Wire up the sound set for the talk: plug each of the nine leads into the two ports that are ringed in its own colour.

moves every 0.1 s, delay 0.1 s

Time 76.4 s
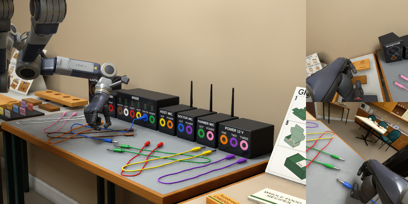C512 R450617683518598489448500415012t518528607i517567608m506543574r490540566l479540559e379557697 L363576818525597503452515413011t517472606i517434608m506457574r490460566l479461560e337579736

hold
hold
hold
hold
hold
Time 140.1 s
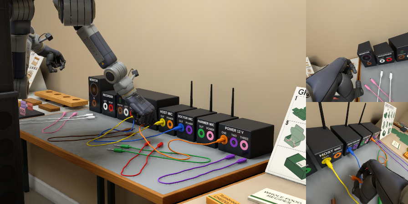C512 R491615687499596529589514457002t517534606i518557608m506545562r490543556l478541551e422501690 L393576783525597503452515414011t517472606i517434608m506457574r490460566l479461560e367579701

Re499500500
R500500498500501500500
hold
hold
hold
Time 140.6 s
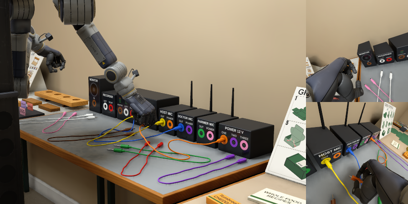C512 R491615687499596529589514456002t517534606i518557609m506545562r490543556l478541551e422501690 L393576783525597503452515413011t517472606i517434608m506457574r490460566l479461560e368579700

hold
Re495503499 Le499500500
hold
Re491507498
Re487511496
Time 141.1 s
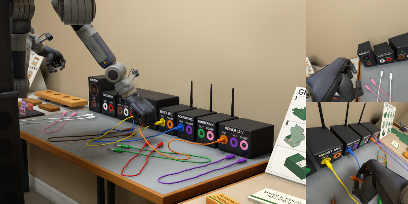C512 R491615687499596529589514456002t517534606i518557609m506545562r490543556l478541551e419503689 L393576783525597503452515413011t517472606i517434608m506457574r490460566l479461560e368578700

Re483514494
Re478519491
Re472527486
Re471532482
Re474535479
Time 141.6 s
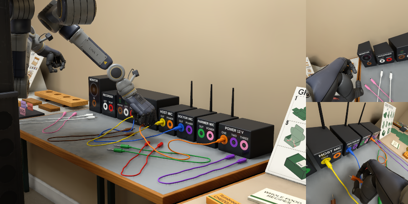C512 R491615687499596529589514456002t517534606i518557609m506545562r490543556l478541551e406515683 L393576783525597503452515414011t517472606i517434608m506457574r490460566l479461560e367579700

Re475538475
Re479540472
Re485536473
R501500500500502501500e494523484
R503500501500506502500e502509497
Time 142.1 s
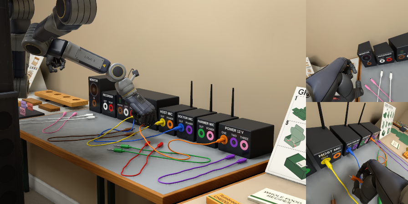C512 R491615687499596529588514455002t517534606i518557609m506545562r490543556l478541551e396534671 L393576783525597503452515414011t517472606i517434608m506457574r490460566l479461560e367579700

R506500503500513503500
R509500505500518503500
R511500505500520503500
R510499504500519503500
R508499503501514503500
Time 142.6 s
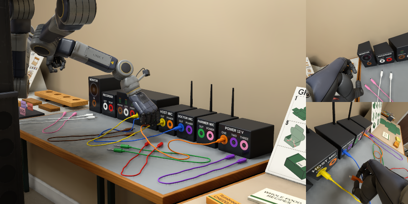C512 R496615690503596528569518430002t517534606i518557609m506545562r490543556l478541551e405532677 L393576783525597503452515414011t517472606i517434608m506457574r490460566l479461560e367579700

R505499502501509502500
R502499500500505501500
hold
hold
Rt501511495i503487491
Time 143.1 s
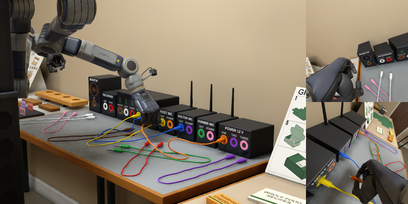C512 R497615691503596528562520424002t517534606i518557609m506545562r490543556l478541551e407532679 L393576783525597503452515413011t517472606i517434608m506457574r490460566l479461560e367579700

hold
hold
hold
R504502502
R508505505
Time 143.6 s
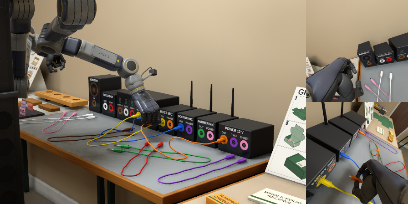C512 R498615691503596528562520424002t517534606i518557608m506545562r490543556l478541551e408532679 L393576783525597503452515414011t517472606i517434608m506457574r490460566l479461560e367579700

R515508510501501499500
R520509514
R520509514e524506507
R517507512500501500500
R512503508
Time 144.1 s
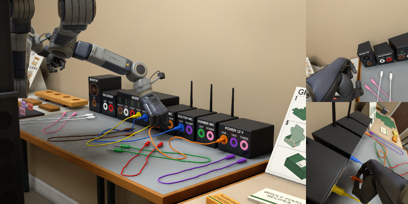C512 R508620698504596528561520424002t517534606i518557608m506545562r490543556l478541551e419536682 L393576783525597503452515414011t517472606i517434608m506457574r490460566l479461560e367579700

R507500504
R504499502
R504500503
R505499504500503500500
R505499504500507501500
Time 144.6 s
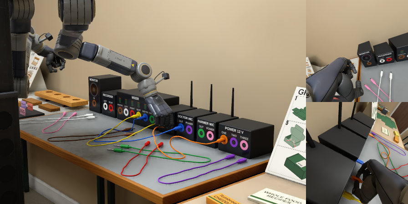C512 R511620701505596528560520422002t517534606i518557608m506545562r490543556l478541551e423537682 L393576783525597503452515413011t517472606i517434608m506457574r490460566l479461560e368579700

R504499505500509502500
R504499506499509501500t503514493i504485488
R506499506499508501500t503516492i504482487
R507498507499508501500t505519490i505480485
R508498508500507501500t505521488i505478482
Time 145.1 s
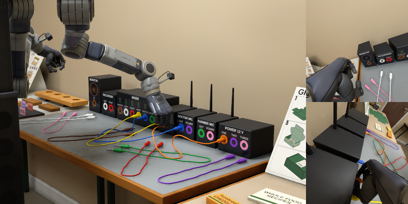C512 R512620703506597525546519413001t514535606i518557609m506545562r490543556l478541551e430537684 L392576782525597503452515414011t517472606i517434608m506457574r490460566l479461560e367579700

R509498507500504500500t507523486i506477480
Rt507524485i506476479
R506498506t509523486
R505498506501500500500t509523484i506476481
hold
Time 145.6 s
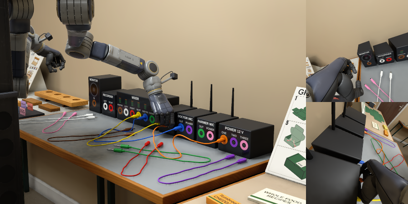C512 R513620703507597524542519411000t512536605i518557609m506545562r490543556l478541551e432537684 L392576782525597503452515414011t517472606i517434608m506457574r490460566l479461560e367579700

hold
R502499502e500496502
R500500499t507518489i504480486
R500500499500500500500t502507497i501493496
Rt500499500i500501500
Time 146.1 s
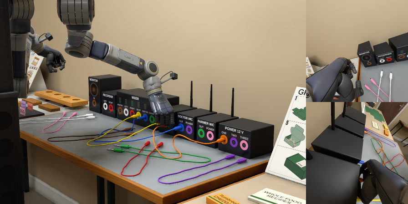C512 R513620703507597524542519411000t512536606i519557609m506545562r490543556l478541551e431536685 L393576783525597503452515413011t517472606i517434608m506457574r490460566l479461560e367579700

R500500500t499498500i499502500
Rt500496501i500503500
Rt500495501i499504500
Rt503494500i499506499m500499505r500498503l500500503
Rt505498500i500504499m500499506r500497504l500499503
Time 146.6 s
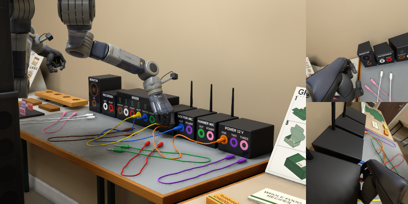C512 R513620703507597524542519411009t512530606i518563608m506545564r490542557l478541552e432536685 L393576783525597503452515413011t517472606i517434608m506457574r490460566l479461560e368579700

Rt506497500i500503499m500500506r500500505l501498506
R498497498t505498501m500500506r500500503l501499503
R497493497t502499500m500499505r500500502l500500503
R495487495m500499504r500500502l500500502
R492482491r500500502
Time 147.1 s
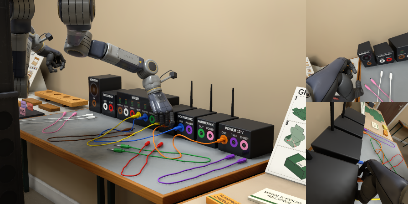C512 R512618702507597524542519411012t518528606i518566608m506543573r490541562l478540557e429535685 L393576783525597503452515413011t517472606i517434608m506457574r490460566l479461560e367579700

R488479485r500500502
R487477478500499500500r500500502l501500501e477487500
R490477468499498499500e476488498
R495480459498497499500r500499501e479490497
R502483451498495498500r500499501l500499501e486494497
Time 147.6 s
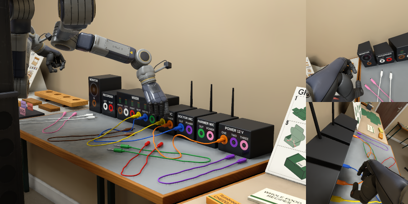C512 R506606689507597523544518412012t518528606i518566608m506543574r490541565l479540559e417529684 L393576783525597503452515413011t517472606i517434608m506457574r490460566l479461560e367579700

R509485446498495498500e494497499
R516488445497495498500e504502501
R522491446497495497500e514503504
R527495449497495497500
R532497451497495497500
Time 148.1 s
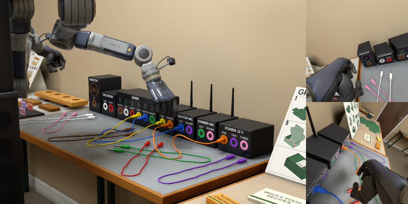C512 R516600660510598520553512416012t518528606i518566608m506543574r490540566l479539560e421529685 L393576783525597503452515414011t517472606i517434608m506457574r490460566l479461560e367579700

R535500453497496497500
R537503455498496497500
R540509460498497497500
R541515466498498497500e545521490
R543522472498498497500e544520487
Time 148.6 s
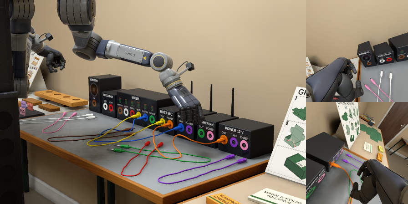C512 R537604638513598516559505419012t518528606i518566608m506543574r490540566l479539560e444540683 L393576783525597503452515414011t517472606i517434608m506457574r490460566l479461560e367579700

R544526477498498497500e543519483
R541526481498499497500
R535523485499499497500
R524517489
R514510494
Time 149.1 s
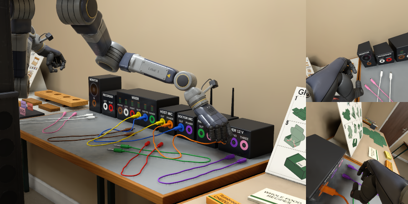C512 R557616627517598514561501421012t518528606i518566608m506543574r490540566l479539560e463548674 L393576782525597503452515414011t517472606i517434608m506457574r490460566l479461560e367579700

R507504498500500499500
hold
hold
hold
hold
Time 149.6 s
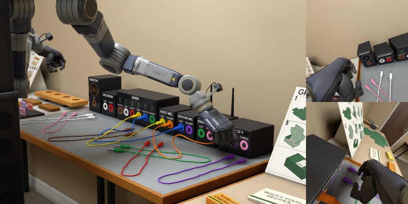C512 R559618627517598514561500421012t518528606i518566608m506543574r490540566l479539560e464549673 L393576782525597503452515414011t517472606i517434608m506457574r490460566l479461560e367579700

hold
R499499500
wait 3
Re497506497
Re490518488
Re486527481
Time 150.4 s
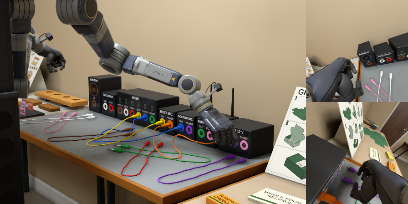C512 R559617627517598514561500421012t518528606i518566608m506543574r490540566l479539560e462552670 L393576783525597503452515413011t517472606i517434608m506457574r490460566l479461560e367579700

Re486528477
Re488526475
Re490524473
Re492522472
Re494519472
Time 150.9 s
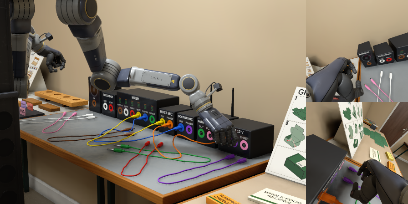C512 R558617627517598514561500421012t518528606i518566608m506543574r490540566l479539560e456566657 L393576782525597503452515414011t517472606i517434608m506457574r490460566l479461560e367579700

Re496516472
Re497514473
Re499512474
Re500510476
Re501508477
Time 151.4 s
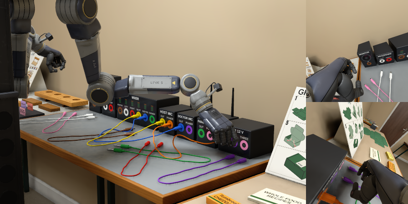C512 R558617627517598514561500421012t518528606i518566608m506543574r490540566l479539560e454573642 L393576782525597503452515414011t517472606i517434608m506457574r490460566l479461560e367579700

Re501506479
Re502505481
Re502504482
Re502504483
Re503503484
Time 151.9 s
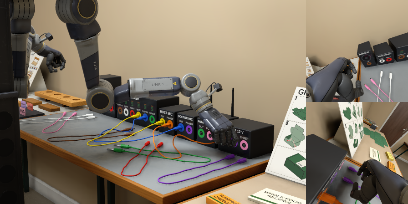C512 R558617627517598514561500421012t518528606i518566608m506543574r490540566l479539560e455576632 L393576782525597503452515414011t517472606i517434608m506457574r490460566l479461560e367579700

Re503502484
Re503501485
Re503501486
Re503501488
hold
